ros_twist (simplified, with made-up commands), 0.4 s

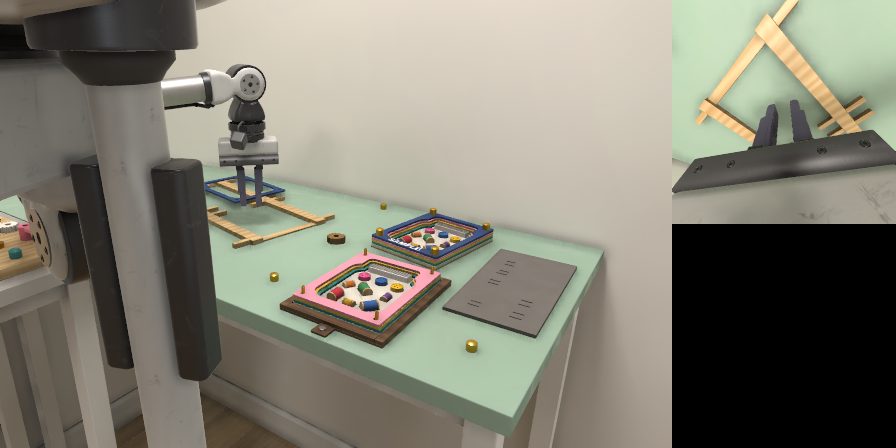R 714 27 56, -1 -1 -100, -44 90 0, 19. Base. Camera -205 -377 371, 91 23 -35, 25 -97 1

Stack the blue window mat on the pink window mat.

twist: {linear: {x: 0.193, y: 0.199, z: -0.003}, angular: {x: -0.02, y: 0.02, z: 0.72}}
gripper: {position: 0.019}
cmd_vel: {linear: {x: 0.000, y: 0.000}, angular: {z: 0.000}}
